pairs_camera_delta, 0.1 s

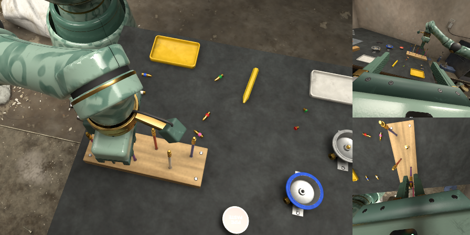R -82 46 535, 0 41 91, -11 91 -41, 14. L 148 -416 605, -19 93 -30, -98 -20 2, 110. Camera 627, 0 -40 -92

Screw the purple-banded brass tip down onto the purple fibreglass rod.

R: position x=+0 y=-1 z=-1 rotation rx=+0.5 ry=+10.4 rz=+22.7 grip=-5 | L: position x=+0 y=+0 z=+0
